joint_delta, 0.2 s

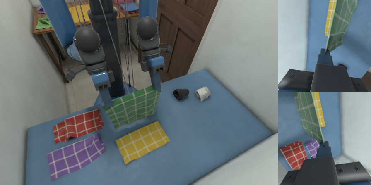R joints -19 4 127 -7 -100 -80, 507 -102 1014, 53 4 -85, 84 7 53, 2. L joints -23 2 129 -15 -102 -69, 489 104 1013, 53 5 -85, -84 -7 -53, 2. Torso joints 718. Base. Camera 801 -94 1444, -57 22 -79, 33 94 2

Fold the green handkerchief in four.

R500500500500500499499 L500500500500501500498 B500500500
